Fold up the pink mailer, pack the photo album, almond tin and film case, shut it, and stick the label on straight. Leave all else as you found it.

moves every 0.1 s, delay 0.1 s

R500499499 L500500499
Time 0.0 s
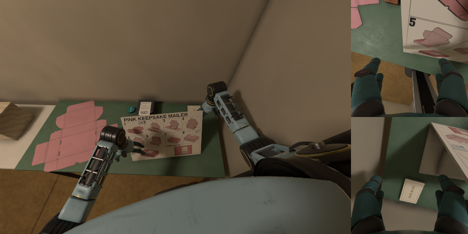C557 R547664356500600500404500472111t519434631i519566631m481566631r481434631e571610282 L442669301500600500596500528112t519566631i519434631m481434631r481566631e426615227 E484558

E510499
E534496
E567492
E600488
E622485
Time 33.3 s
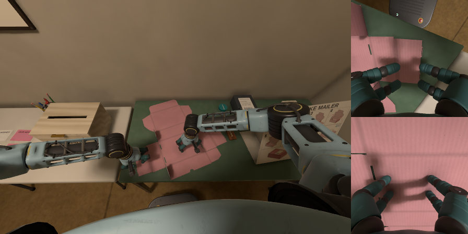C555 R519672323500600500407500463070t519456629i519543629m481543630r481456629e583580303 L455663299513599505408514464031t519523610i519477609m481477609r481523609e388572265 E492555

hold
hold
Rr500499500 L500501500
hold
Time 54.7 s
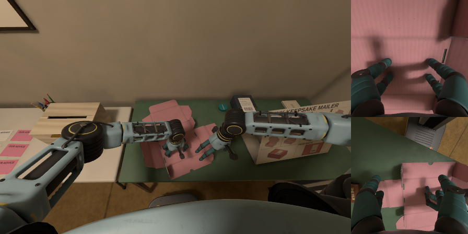C555 R542645305487599494408486463111t519434631i519565631m481566631r481434631e615563282 L501672316500600500407500464070t519543630i519457629m481457629r481543630e437584288 E492555

Rt500528504i500484504m500484504r500516504
Rt500528502i500483504m500483504r500517504
Rt500521499i500483502m500483502r500517502
Rt500515497i500485501m500485501r500515501 Lm500501500
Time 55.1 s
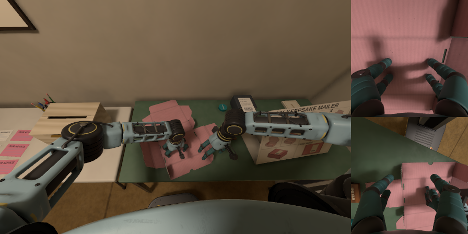C555 R542645305487599494408486463063t519467635i519546635m481547635r481453635e615563282 L501672316500600500407500464070t519543629i519457629m481457629r481543630e437584288 E492555

Rt500510496i500488500m500488500r500512500
Ri500491499m500490499r500510499
Ri500493499m500492499r500508499 Lr500501500
Rt500501500i500493499m500493499r500507499
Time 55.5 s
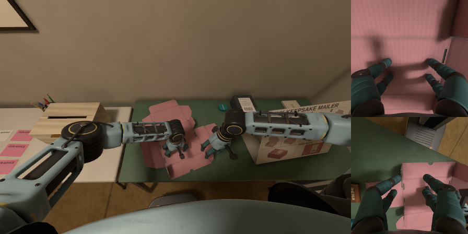C555 R542645305487599494408486463041t519477631i519534635m481534635r481466635e615563282 L501672316500600500407500464070t519543629i519457629m481457629r481543629e437584288 E492555

Ri500494498m500494498r500506498
Ri500494498m500494498r500506498
Ri500495498m500495498r500505498
Ri500495498m500495498r500505498
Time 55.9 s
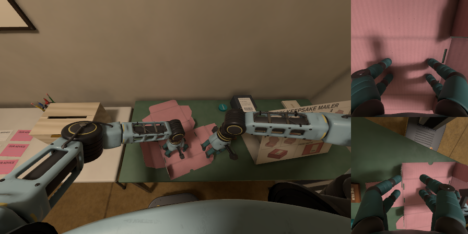C555 R542645305487599494408486463033t519477631i519527633m481527633r481473633e615563282 L501672316500600500407500464070t519543629i519457629m481457629r481543629e437584288 E492555

R500498501500500499500i500496498m500495498r500505498
R503489506502501494500
R506482511504501489500i500498499m500498499r500502499e494493511
R506492511505501489500
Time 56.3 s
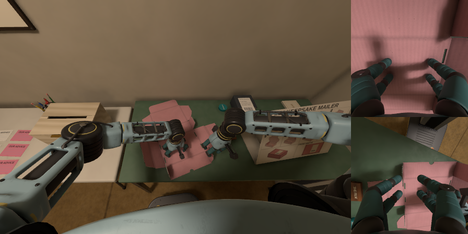C555 R544642307492600496407492463029t519477631i519523631m481523631r481477631e615562283 L501672316500600500407500464070t519543629i519457629m481457629r481543629e437584288 E492555

R504509508504500491500
R503525504
R501529501
R500526500 Li500495500
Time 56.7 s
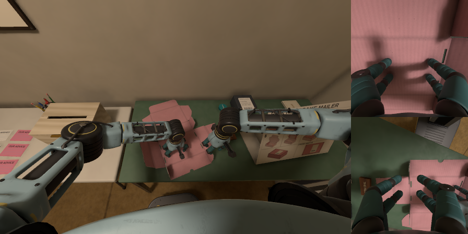C555 R545647309500600500407500463029t519477631i519523631m481523631r481477631e612564286 L501672316500600500407500464070t519543629i519457629m481457629r481543629e437584288 E492555

R500520500
hold
Lm500502501
R499501500
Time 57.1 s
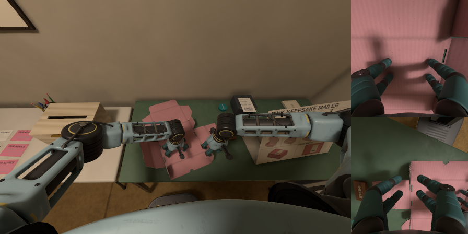C555 R545652309500600500407500463029t519477631i519523631m481523631r481477631e611566287 L501672316500600500407500464070t519543629i519457629m481457629r481543629e437584288 E492555

hold
Li500495501
hold
R499504500
R498512499
R497519499
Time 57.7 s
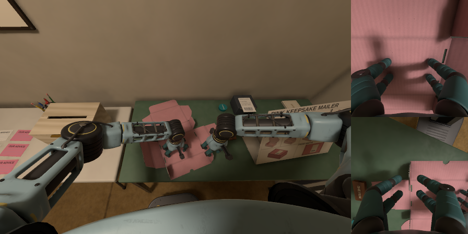C555 R545653309500600500407500463029t519477631i519523631m481523631r481477631e611566287 L501672316500600500407500464071t519543629i519457630m481457629r481543629e437584288 E492555

R497522499 Lt499498500
R497519499
Lr500500501
hold
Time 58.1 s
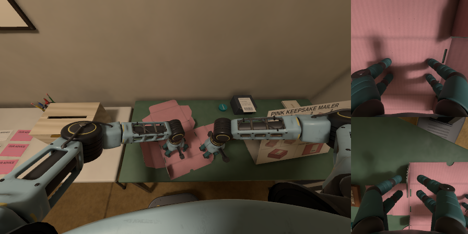C555 R544660309500600500407500463029t519477631i519523631m481523631r481477631e608569289 L501672316500600500407500464070t518543629i519457630m481457630r481543629e437584288 E492555

Lt500498501
Lm500502500
Li500496500
Rt500508500i500493500
Rt500513500i500485495
Rt500512500i500485495
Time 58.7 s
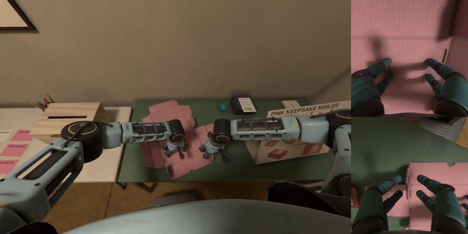C555 R544660309500600500407500463023t519481631i519520631m481523631r481477631e608569289 L501672316500600500407500464070t518543629i519457629m481457629r481543629e437584288 E492555

Ri500485495
Ri500487495
Ri500488495
Rt500502499i500487493
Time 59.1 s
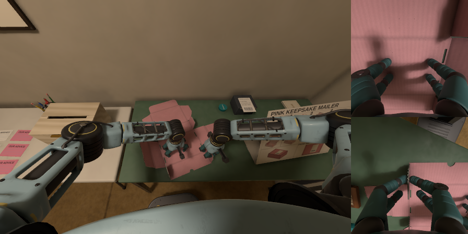C555 R544660309500600500407500463000t519489632i519505626m481523631r481477631e608569289 L501672316500600500407500464070t518543629i519457629m481457629r481543629e437584288 E492555

Rt500504499i500487492 Lt501498500
Rt500506498i500487492
Rt500509497i500487492
Rt500512496i500487492
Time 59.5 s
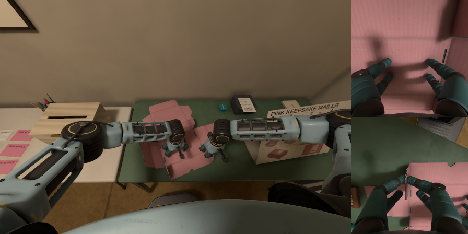C555 R544660309500600500407500463000t519487632i519501625m481523631r481477631e608569289 L501672316500600500407500464070t519543629i519457629m481457629r481543629e437584288 E492555

Rt500514494
Lr500499500
hold
hold
R500500500 Lt500499501
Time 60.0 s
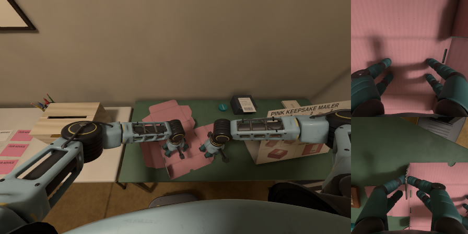C555 R544660309500600500407500463000t519489632i519502625m481523631r481477631e608569289 L501672316500600500407500464070t519543629i519457629m481457629r481543629e437584288 E492555

R500499502
R499497504 Li500497501r500499501
R496494507
R494492511t500503499i500489493
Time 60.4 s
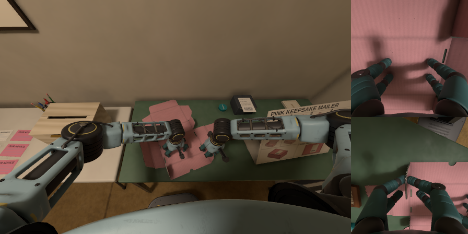C555 R544659310500600500407500463000t519489632i519502625m481523631r481477631e608569289 L501672316500600500407500464070t519543629i519457629m481457629r481544629e437584288 E492555

R492491516t500505498i500487492
R491491520t499507498
R491492522t499510496i500487492
R490495523t499513495e489497512 Lr500498500
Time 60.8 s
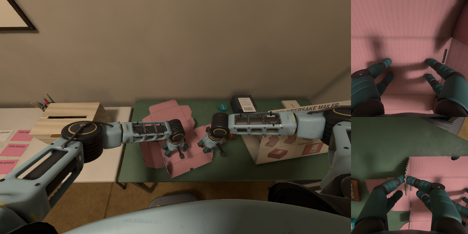C555 R541657315500600499407500463000t519487632i519500625m481523631r481477631e606569292 L501672316500600500407500464070t519543629i519457629m481457629r481543629e437584289 E492555

R490497524t499517493i500487492
R490500524
R490502523
R491505522t500505498i500490493 Li500497500
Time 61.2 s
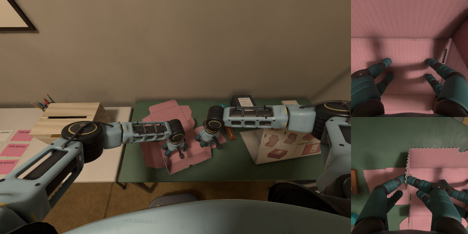C555 R539657322501600499407500463000t519488632i519501625m481523631r481477631e601569296 L501672316500600500407500463070t519543629i519457629m481457629r481543629e437584289 E492555

R491508521t499506497i500487492
R491511520t499508496 Lt500500501
R492513519t498512495i500487492
R493514517t498516493i500487491 Lm500502501
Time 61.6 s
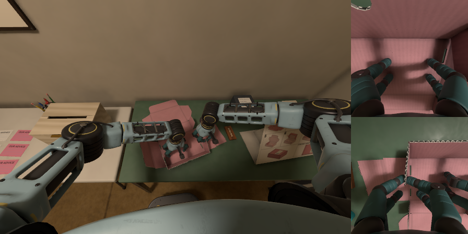C555 R536660329501600499407500463000t519487632i519500625m481523631r481477631e597571299 L501672316500600500407500463070t519543629i519457629m481457629r481543629e437584288 E492555

R494513514t498519492 Lt499500500
R496510510
hold
hold
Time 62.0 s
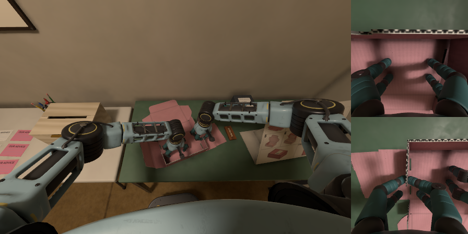C555 R535663332501600499407500463000t518489631i519502625m481523631r481477631e593573300 L501672316500600500407500463070t518543629i519457629m481457629r481543629e437584288 E492555

Lt500500501
Lr500498501
hold
Rt500486500i500510503 Lt500501501i500498501
Rt500490498i500509502
Rt500491496
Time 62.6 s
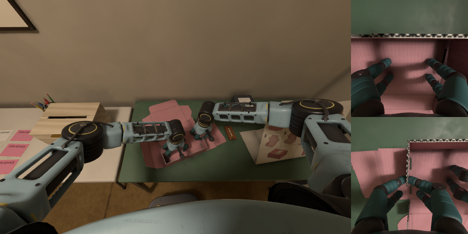C555 R535663333501600500407500463002t518486631i519504626m481523631r481477631e593573300 L501672316500600500407500463070t518543629i519457629m481457629r481543629e437584288 E492555

Rt500487498i500511502
Rt501491501i500513503
Rt501494502i500514503
Rt501500502i500512503
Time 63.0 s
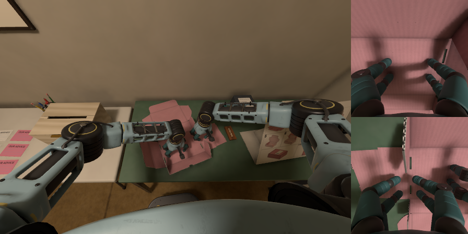C555 R535663333500600500407500463029t518472630i519517629m481523631r481477631e594573300 L501672316500600500407500463070t519543630i519457630m481457630r481543630e437584288 E492555

hold
Lt500501500
Li500498500
Lr500497500
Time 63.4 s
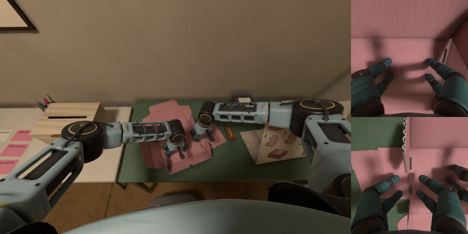C555 R535663332500600500407500463037t519473631i519527631m481523631r481477631e594573300 L501672316500600500407500463070t519543629i519457629m481457630r481543629e437584288 E492555

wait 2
R501486500 Lm500501500
R501473503
R496467517
R488472532
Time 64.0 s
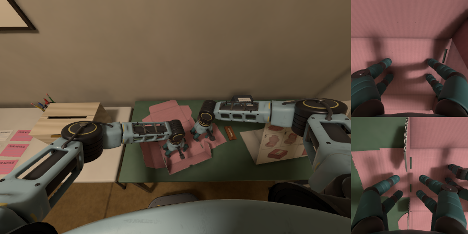C555 R535658333500600500407500463037t519473631i519527631m481523631r481477631e595570300 L501672316500600500407500463070t519543629i519457629m481457629r481543629e437584288 E492555

R482481546e471494519
R478487552
R483498542
R488507528
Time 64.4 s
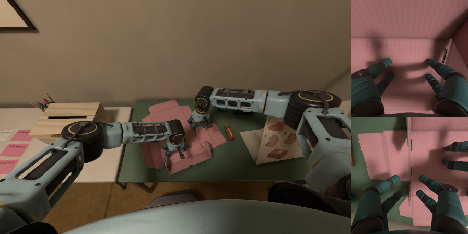C555 R530651348500600499407500463037t519473631i519527631m481523631r481477631e585569306 L501672315500600500407500463070t519543629i519457629m481457629r481543629e437584288 E492555

R494510513
hold
hold
R500501500 Lr500496501
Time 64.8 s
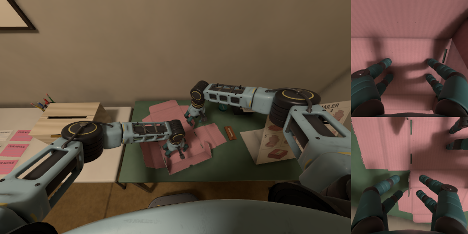C555 R527654353500600499407500463037t519473631i519527631m481523631r481477631e581571307 L501672315500600500407500463070t519543629i519457629m481457629r481543629e437584288 E492555

hold
Lt500500501
Lm500501501
R500501500
R499506500
R499512500
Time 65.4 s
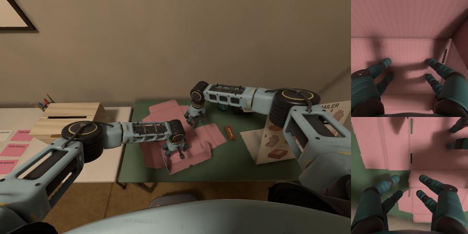C555 R527654353500600500407500463037t519473631i519527631m481523631r481477631e581571307 L501672315500600500407500463070t519543629i519457629m481457629r481543629e438584288 E492555

R498516499 Lt500501500
R499517499
R499512499
hold
